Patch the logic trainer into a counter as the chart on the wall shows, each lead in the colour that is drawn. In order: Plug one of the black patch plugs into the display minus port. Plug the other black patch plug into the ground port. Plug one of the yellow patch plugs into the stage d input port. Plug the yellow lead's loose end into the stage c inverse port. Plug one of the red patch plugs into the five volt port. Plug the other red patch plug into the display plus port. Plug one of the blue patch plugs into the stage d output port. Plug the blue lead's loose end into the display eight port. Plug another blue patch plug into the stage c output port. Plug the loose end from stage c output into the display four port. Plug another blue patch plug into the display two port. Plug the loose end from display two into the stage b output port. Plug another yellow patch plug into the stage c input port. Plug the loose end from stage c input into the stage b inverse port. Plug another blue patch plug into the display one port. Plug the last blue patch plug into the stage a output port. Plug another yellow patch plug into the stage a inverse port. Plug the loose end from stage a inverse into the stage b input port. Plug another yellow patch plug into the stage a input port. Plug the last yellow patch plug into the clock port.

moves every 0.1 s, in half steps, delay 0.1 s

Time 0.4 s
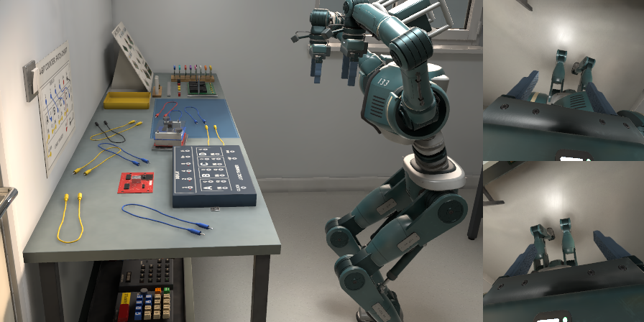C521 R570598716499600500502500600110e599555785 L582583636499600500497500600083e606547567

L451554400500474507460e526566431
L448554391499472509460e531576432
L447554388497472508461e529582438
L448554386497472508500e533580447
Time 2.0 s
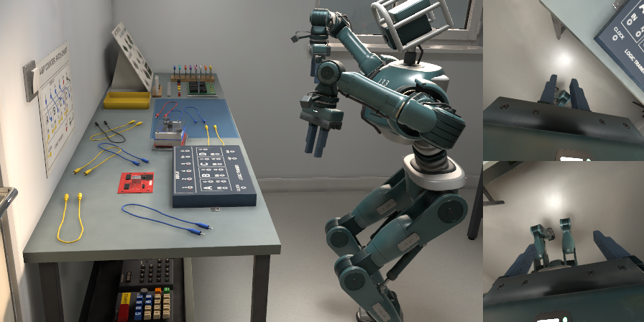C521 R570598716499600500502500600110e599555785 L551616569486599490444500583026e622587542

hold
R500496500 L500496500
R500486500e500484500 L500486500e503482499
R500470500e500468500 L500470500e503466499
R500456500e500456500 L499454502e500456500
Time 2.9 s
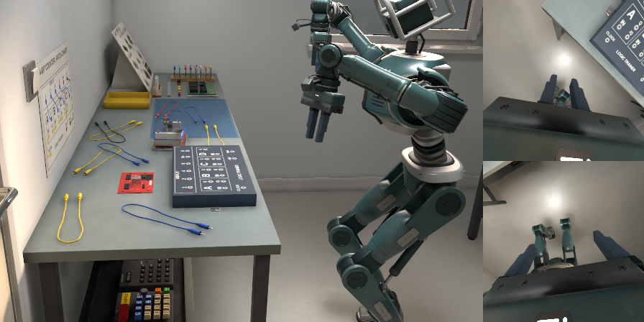C521 R570585716499600500502500600110e599542785 L551603569486598490444500583026e622574542

R500462500e500460500 L500464500e503462499
R500462500e500460500 L500462500e501462498
R500462500e500460500 L500460500e500462500
R500462500e499462502 L500460500e500462500
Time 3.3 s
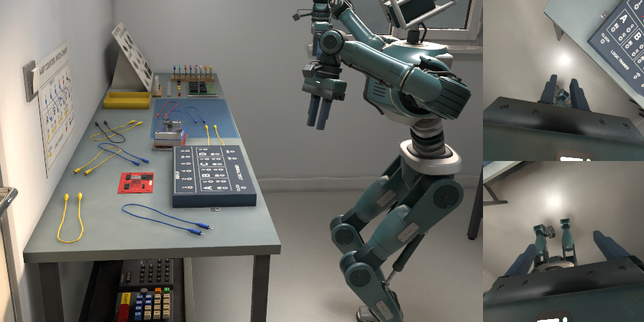C521 R570576716499600500502500600110e599534785 L551595569486598490444500583026e622565542

R500460500e500460500 L500460500e503460499
R500462500e500460500 L500464500e503460499
R500468500e499462502 L500468500e503464499
R500482500e498472503 L500480500e504474498
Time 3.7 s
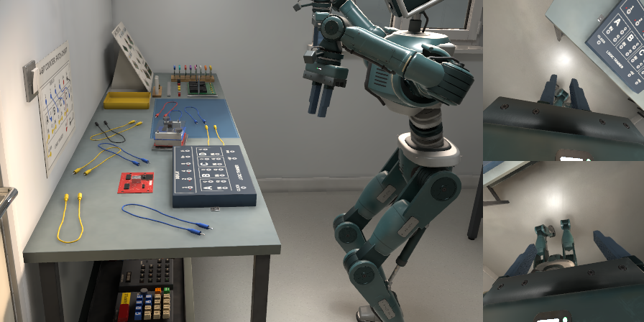C521 R570568716499600500502500600110e599526785 L550587569486598490444500583026e622557542

hold
hold
hold
hold
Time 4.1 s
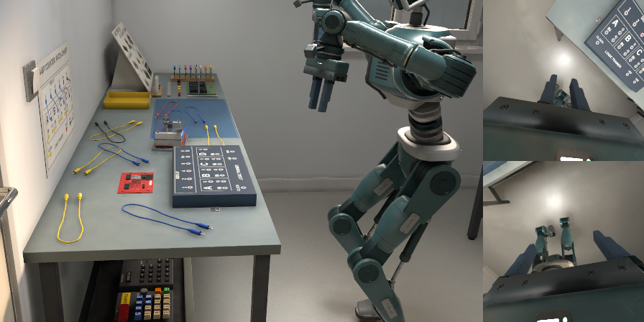C521 R570567716499600500502500600110e599524785 L551586569486599490444500583026e622556542

hold
B502500502
L500500500 B510500506
B521500513
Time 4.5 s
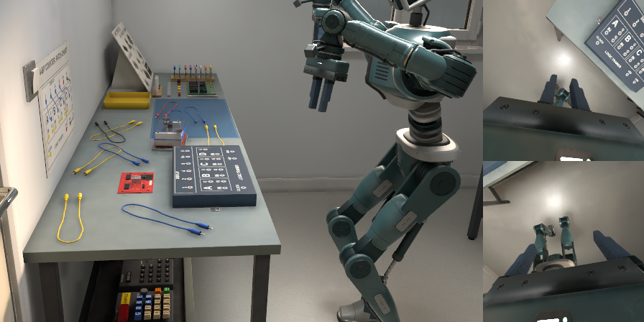C521 R568567716499600500501500600110e597524785 L550585568486598490444500583026e622556542

B532501520
B542501527
B552502533
B559502538
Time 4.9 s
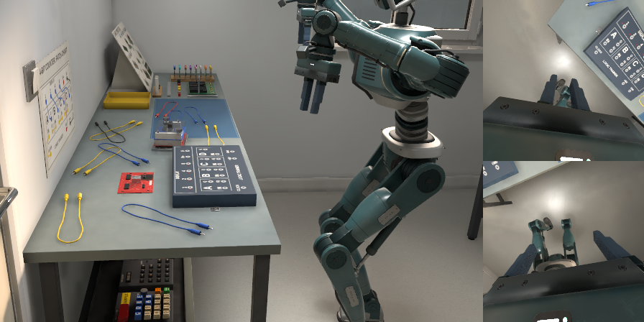C521 R546567708499600499493500600110e573524780 L540586560487598489437500578026e615556540

B564503541
B568503544
B570503545
B569503545
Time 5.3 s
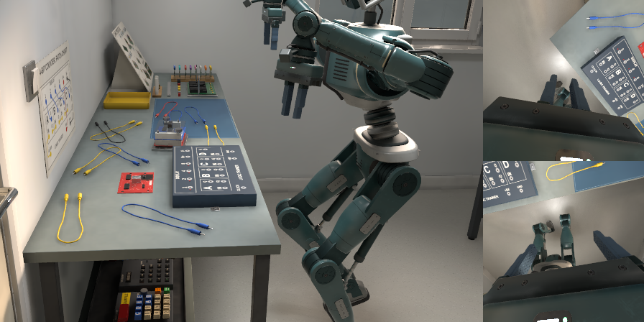C521 R514567694500600499480500598110e532524769 L527586545488598487428500569026e604556536

B568503544
B564503541
B559503538
B552502533
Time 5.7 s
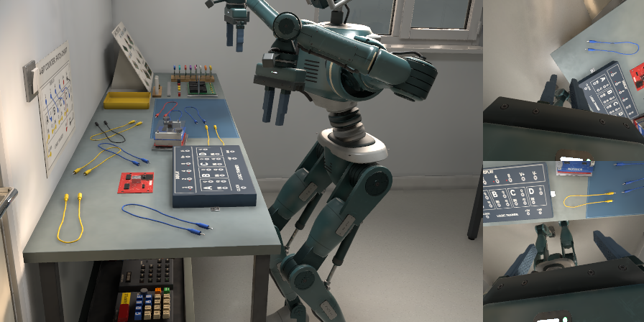C521 R489567679500600500470500595110e495524753 L518586532490599486421500561026e594556530

B543501528
B532501521
B522501515
B511500507
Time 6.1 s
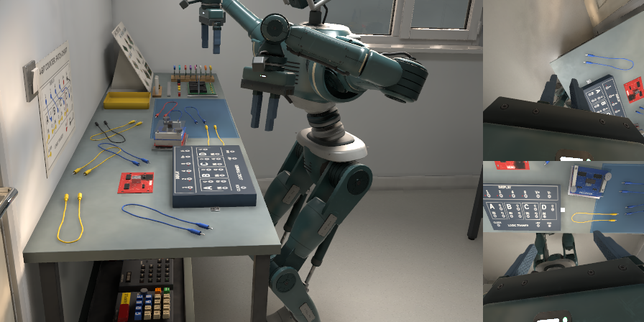C521 R475567667500600500464500593110e475524742 L513586523491599486417500556026e589556526

hold
hold
hold
hold
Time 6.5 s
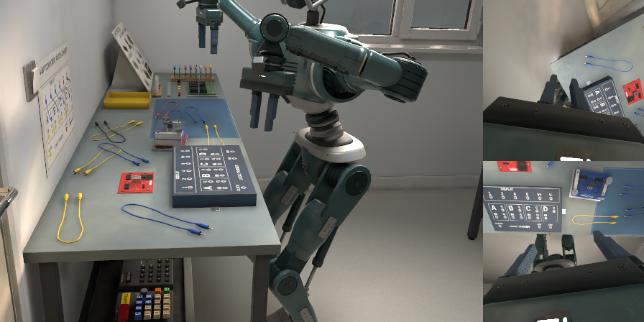C521 R474567667500600499464500593110e474524742 L513586523491598485417500555026e589556526

hold
hold
R492506504501510498460
R482514512502524497460
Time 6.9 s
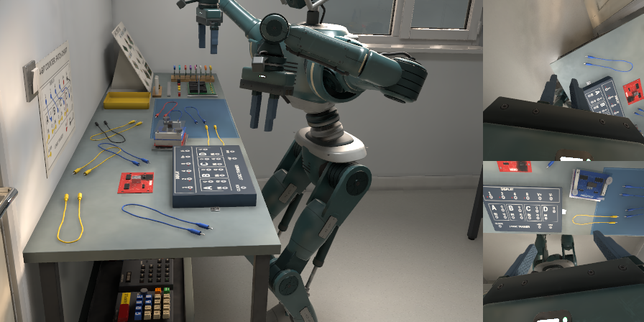C521 R474567668500600500466500594106e474524742 L513586523491598485417500555026e589556526

R466528523503546492460
R454538529501564488460
R443546534500574486460e501532534
R440546537498578484460e506532538
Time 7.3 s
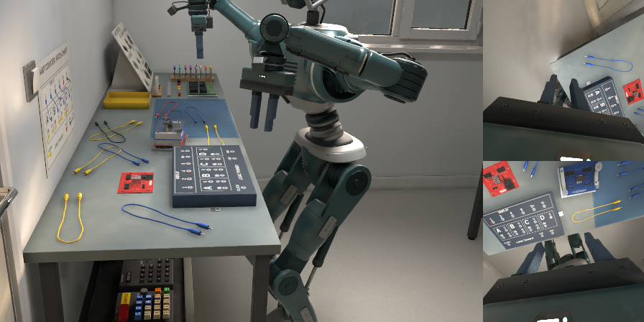C521 R465575673508600499506501600070e474530747 L513586523491598485417500555026e589556526

R437544537497580486460e506534538
R435542536494580487465e508538539
R432542537493578488500e511538538
R431542536491578489500e513538538
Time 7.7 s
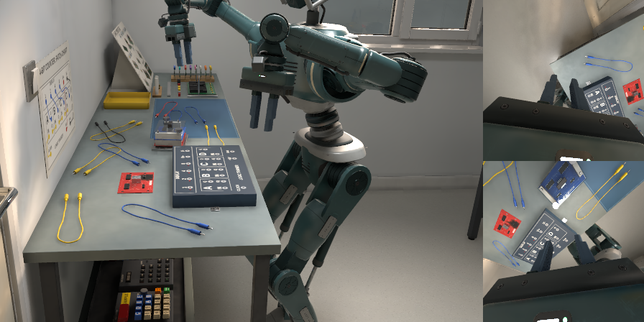C521 R452584681515598489560500580034e476538755 L513586523491598485417500555026e589556526

R428540536489580491500
R427540538488580492500
R424540538487580494500
R422540537486578496500
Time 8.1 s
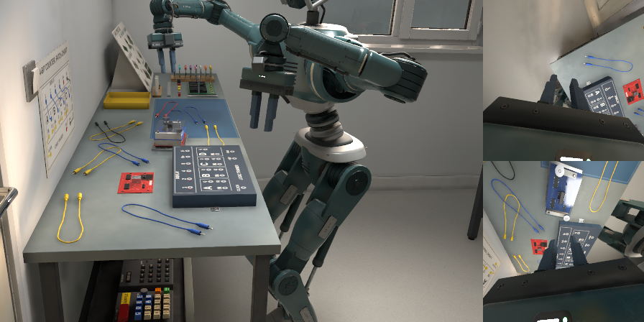C521 R436593689510596473594500534026e479546762 L513586523491598485417500555026e589556526

R420538538485578497500
R420538541486580500500
R419538542486580503500
R419538542485580504500
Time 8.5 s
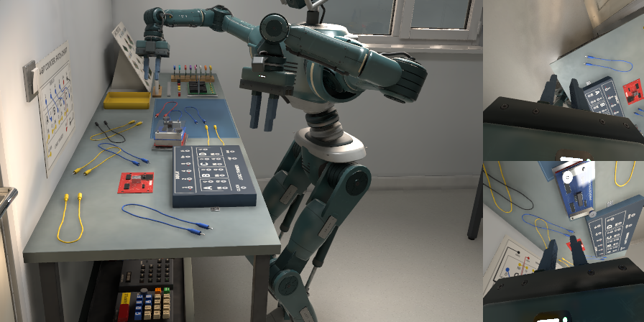C521 R420601698491592462598500478026e482553767 L513586523491598485417500555026e589556526

R415540545487580506500
R417540546488578507500
R416542547489580509500
R416542550489580512500
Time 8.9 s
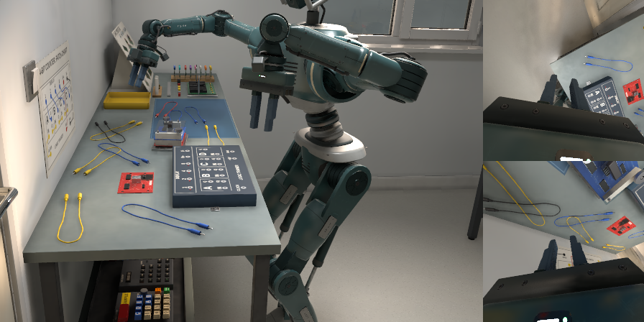C521 R403609708466588466570500428026e483556769 L513586523491598485417500555026e589556526

R415542552493582514500
R416544555496580514500e474512481
R416546555496580514500e464514471
R419550557497582515500e452508456
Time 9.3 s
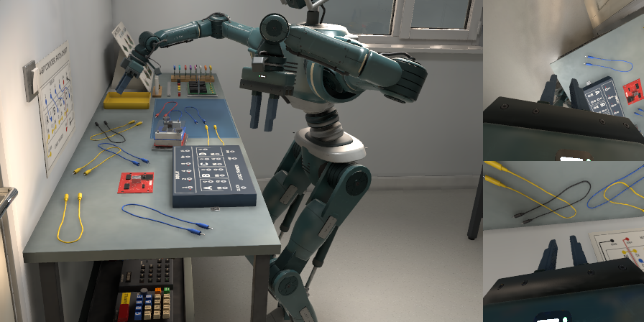C521 R385619720444582489520500402026e478559765 L513586523491598485417500555026e589555526

R419552557502582516500
R421556558503580517500
R425564556504576515500
R431572553506572513500
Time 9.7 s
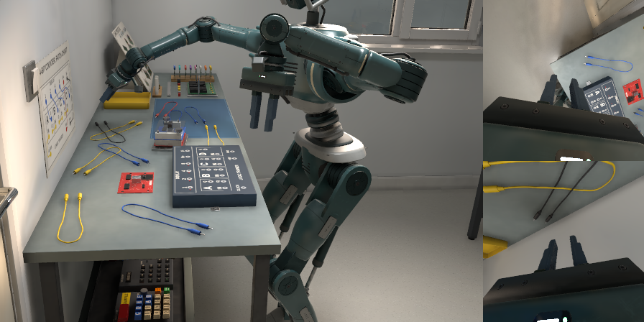C521 R369631732439575523465500407026e466562751 L513586523491598485417500555026e589556526

R443578542506560509500
R456582531506546506500
R475568517504528505500
R489548505502514504500
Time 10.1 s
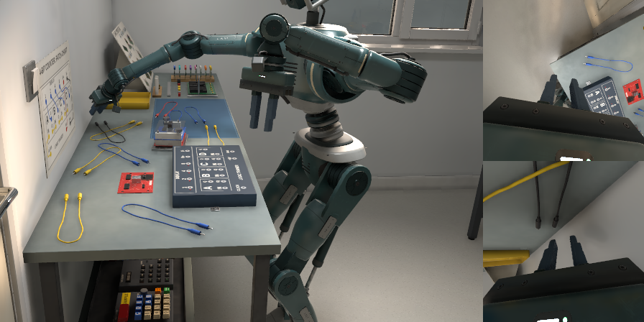C521 R360647740446571545435500424026e456576730 L513586523491598485417500555026e589556526

R497524501
R499510497
hold
R501502498
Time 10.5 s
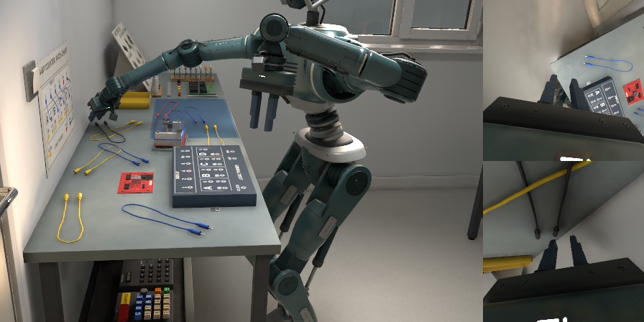C521 R360650740447571547434499425026e456579727 L513586523491598485417500555026e589556526

hold
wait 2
R507500504501508498500
R513500509501516498500
R511500505500514500500
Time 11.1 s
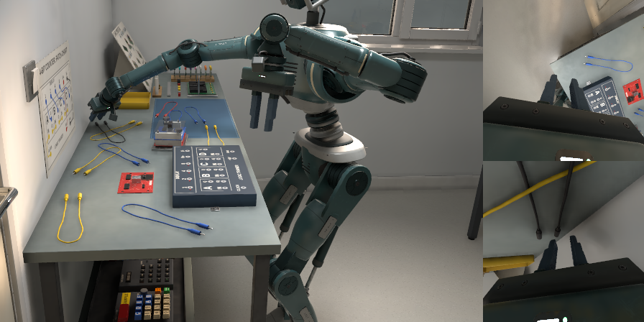C521 R361650741450571550430500429026e456579726 L513586523491598485417500555026e589556526

R505500503
hold
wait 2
R498502499500498500500
R496506502500496500500
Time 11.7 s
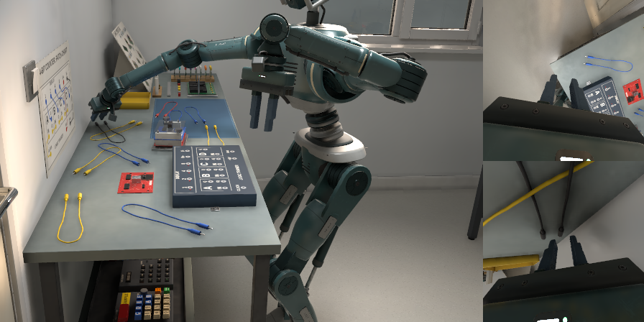C521 R362650741450571551429500430026e456579726 L513586523491598485417500555026e589556526

R495510504500494500500
R493510503500492500500
R497510501
R500510500
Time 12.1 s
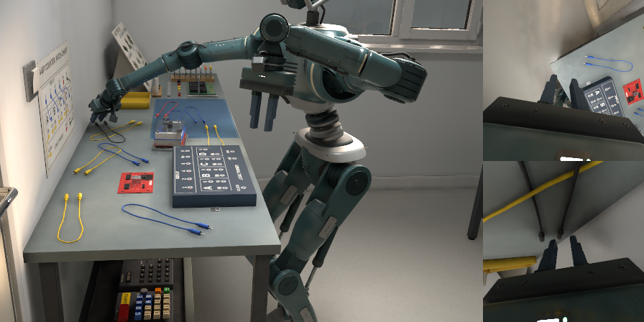C521 R361652742449571549431500427026e456580726 L513586523491598485417500555026e589556526

R500512500
R500512500
R500512500
R500512500
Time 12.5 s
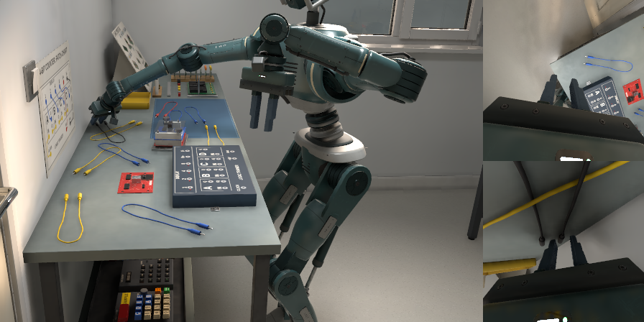C521 R361654741449571549431500427026e456582725 L513586523491598485417500555026e589556526

R500512500
R500512500
R500500500
hold
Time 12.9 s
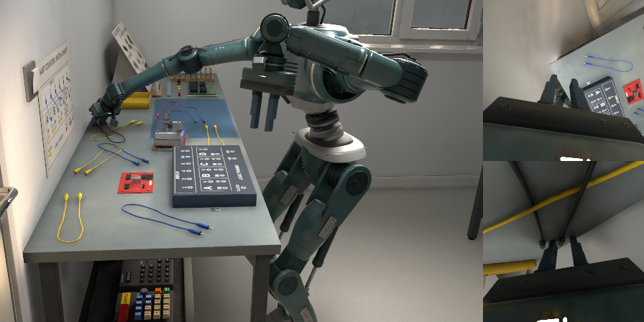C521 R361655742448570549431500427026e456584724 L513586523491598485417500555026e589556526

hold
hold
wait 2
R500500500498500499474
hold
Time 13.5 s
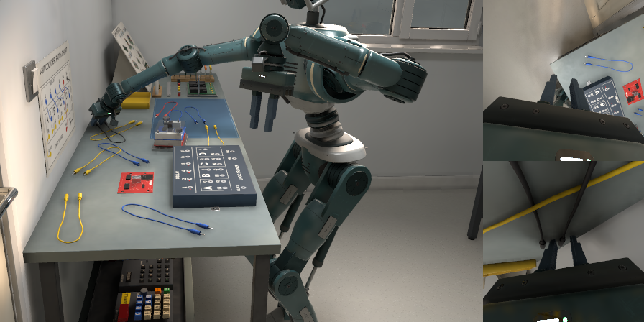C521 R361655742449571548431500427021e456583724 L513586523491598485417500555026e589556526

hold
hold
hold
hold
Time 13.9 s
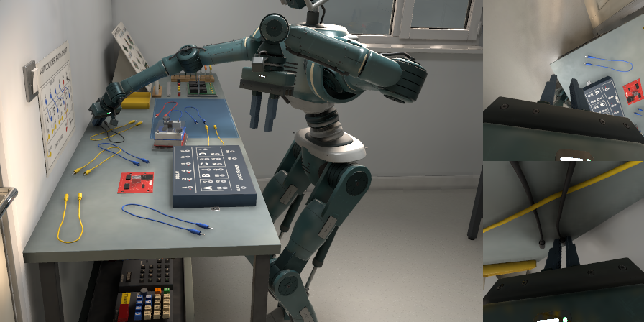C521 R361655742449571548431500427010e456583724 L513586523491598485417500555026e589556526

R500498500
R501482498
R507464493
R525456476500494500500
R546460456499490497500
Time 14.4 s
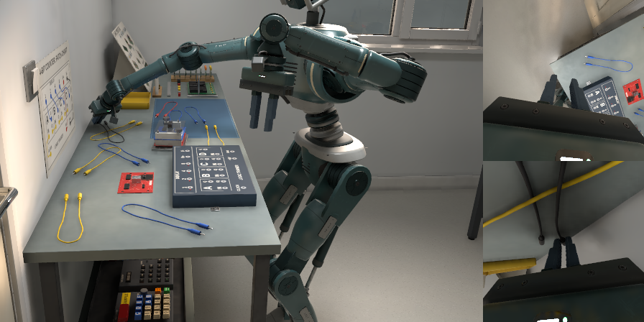C521 R362651740449571548432500427010e456576730 L513586523491598485417500555026e589556526

R556456444496482495500
R555436428492460487500
R554416418489436481500
R550410413488424478500
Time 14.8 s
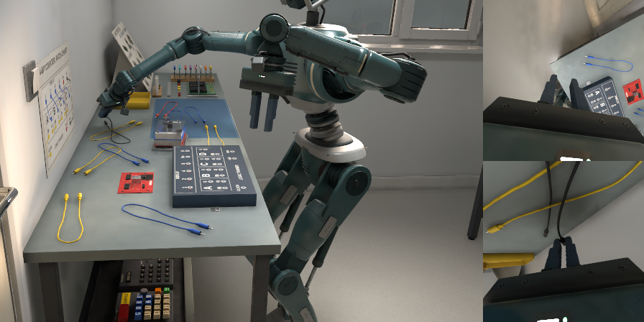C521 R373639727444576534449500414010e463564746 L513586523491599485417500555026e589556526

R550418413491420477500e538456554
R550434413495420475500e527466532
R553448413499420476500
R556460412502420475500
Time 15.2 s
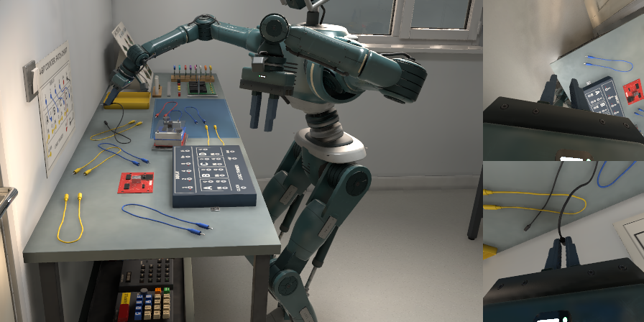C521 R383624710449586499502500400010e469557755 L513586523491599485417500555026e589556526

R559468412505418474500
R559476414508420477500
R559480414512420479500
R560486417515420481500
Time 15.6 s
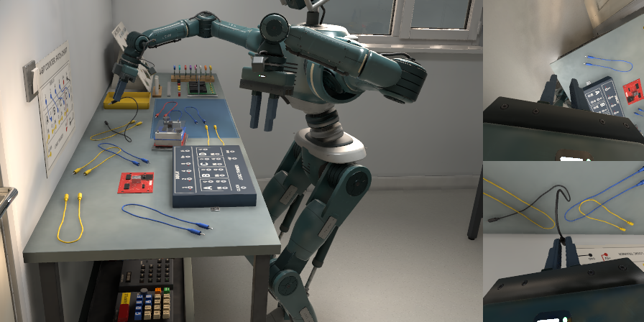C521 R395617692471594481555500417010e466555751 L513586523491598485417500555026e589556526

R560490420518420483500
R561494423520420487500e470482440
R558494423521422490500e470482432
R557494425522422493500e472482426
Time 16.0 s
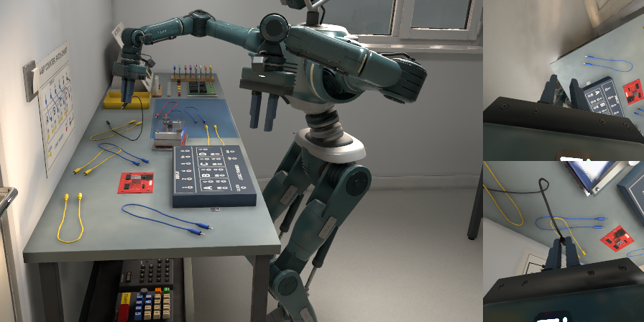C521 R408616675493598483592500460010e460552738 L513586523491598485417500555026e589556526

R556498427525422495500
R554498426524422499500
R551498426524424504500
R550498425523424506500
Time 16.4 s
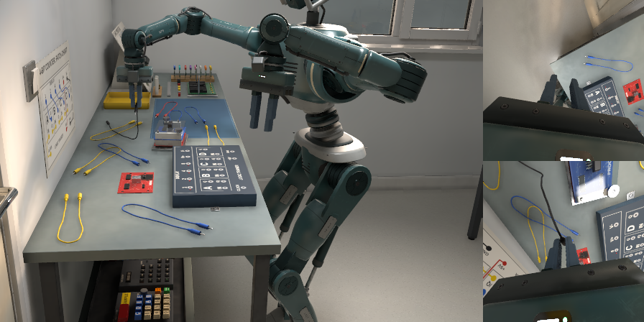C521 R419615659500600499599500515010e456549722 L513586523491598485417500555026e589556526

R548500424522422510500
R548500424520422513500e500480421
R546498423519422515500e507476425
R545496422515424517500
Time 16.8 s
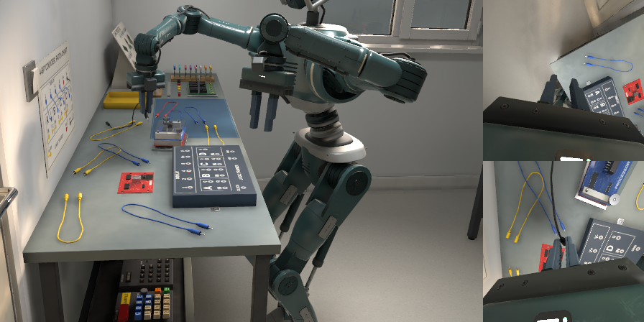C521 R429615643489599513575500566010e455545705 L513586523491598485417500555026e589556526

R545496417513424520500
R545496414511424524500
R546494413508424524500
R547492411503422524500
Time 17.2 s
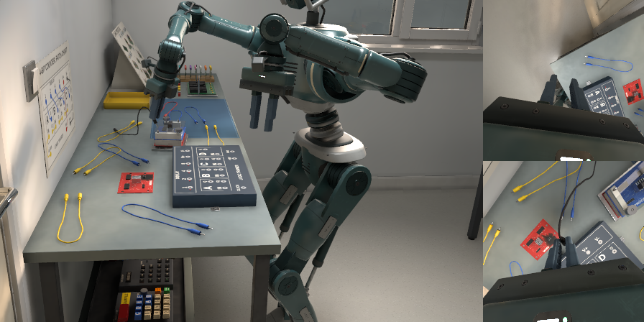C521 R440613623464593508522500597010e458542692 L513586523491598485417500555026e589556526

R548492409499422523500
R549490405496424524500
R550488406494426523500
R546486416494434520500e514490471
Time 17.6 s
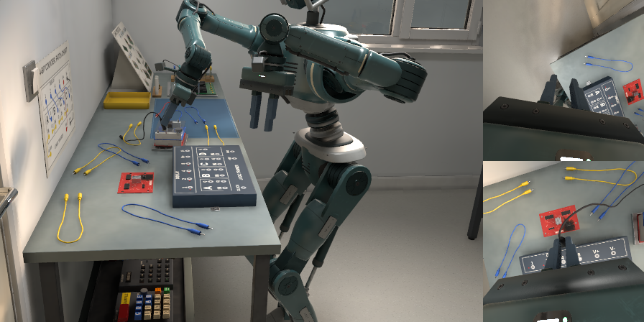C521 R449612606452587486474501597010e461540683 L513586523491598485417500555026e589556526

R539488430492446516500e511492481
R527492453493464510500
R516496472496478507500
R506498487
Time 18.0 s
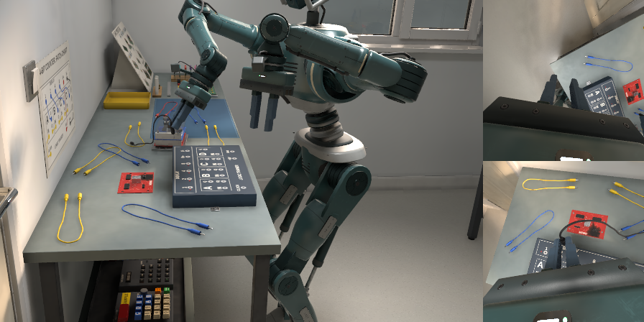C521 R456609593451580466443500582010e463539680 L513586523491598485417500555026e589556526

R502500497498496499500
hold
R499502502500500500500
hold
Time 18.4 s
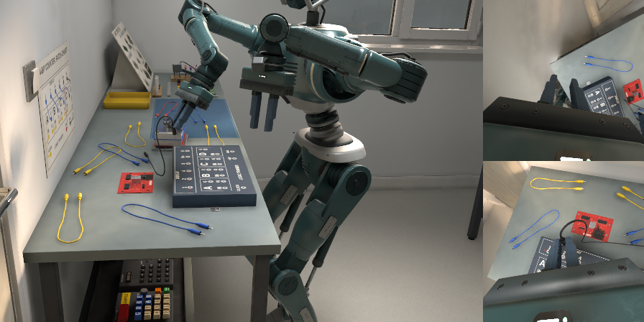C521 R457609592452580463440501580010e463540680 L513586523491598485417500555026e589556526

R500500500
hold
hold
B499499499
B494495493
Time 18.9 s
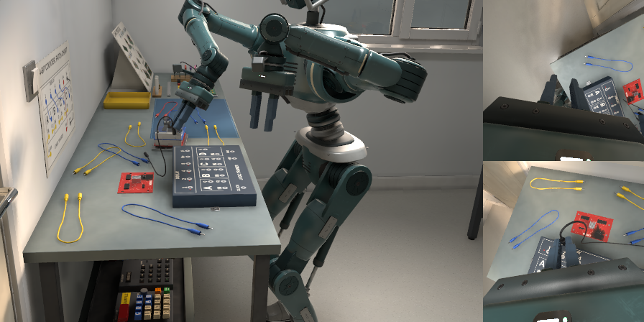C521 R457609592452580464440501580010e463540680 L513586523491598485417500555026e589556526

B486488482
B477480470
B469474460
B463470454
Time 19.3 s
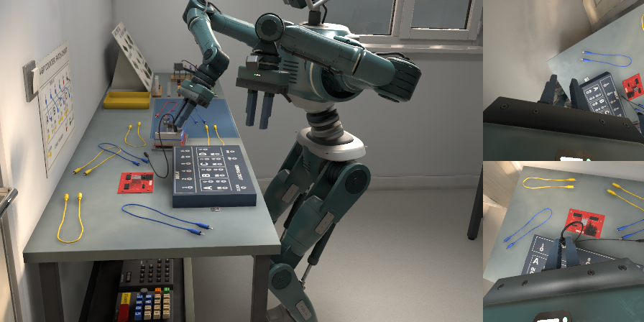C521 R457609606450580467445500584010e470539698 L509586534490599486420500560026e584556534

B461469452
B462470454
B467474459
B474479467
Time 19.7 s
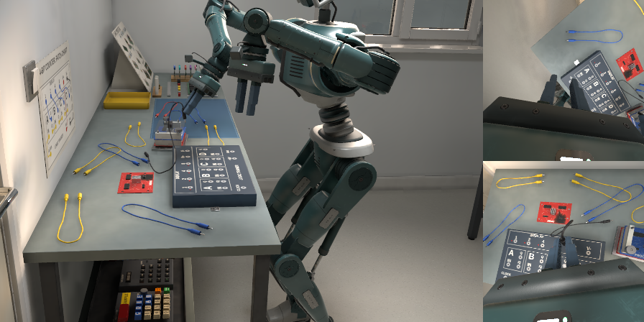C521 R461609639446580473457501590010e486540726 L503586560488598487429501570026e578556550

B483485477
R499502497 B492493489
hold
hold
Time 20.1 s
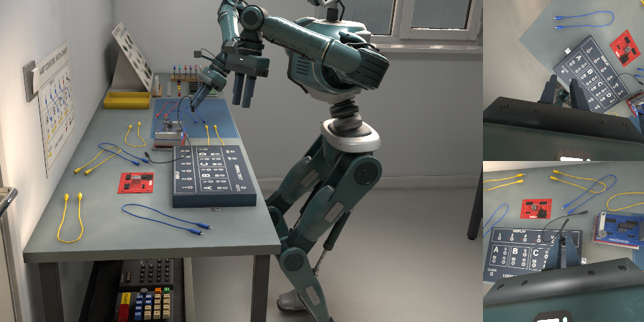C521 R464609652444580477462501593010e492540735 L502585571487598488433501574026e576556555

hold
hold
hold
hold
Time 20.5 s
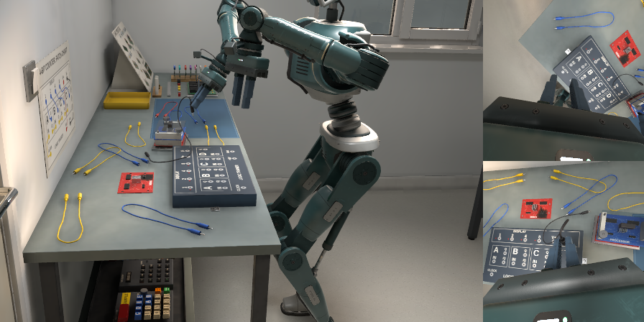C521 R464609651444580477462501593010e492540735 L501586570487598488433500574026e576556554

R500518500498500506500
R501540503497500512500
R502576504494500516500
R501600503492500519500
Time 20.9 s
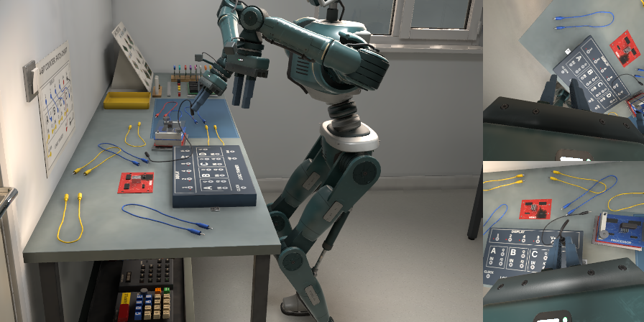C521 R464615652440576476462500593010e491543733 L501586570487598488433500574026e576556554

R494604498494498513500
R483586493
R475552491499500502500
R476524489
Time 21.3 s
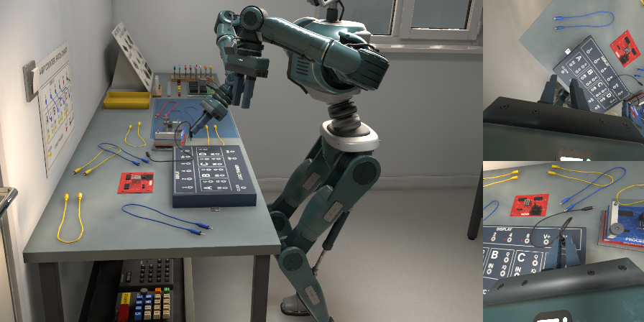C521 R462634651435571473462500592010e489556729 L501586570487598488433500574026e576556554

R486504493
hold
hold
R500500500
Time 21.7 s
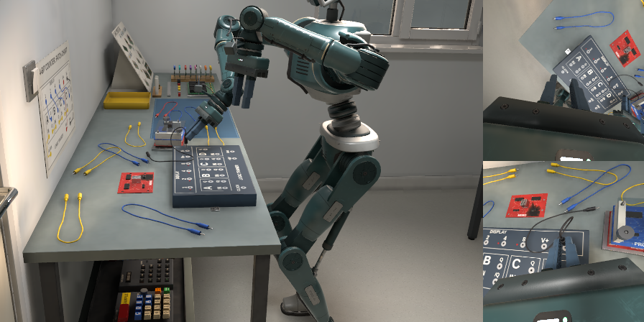C521 R460636650435571473462500592010e489556728 L501586570487598488433500574026e576556554

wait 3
R503506499
R508512498
R506514499
R503512499
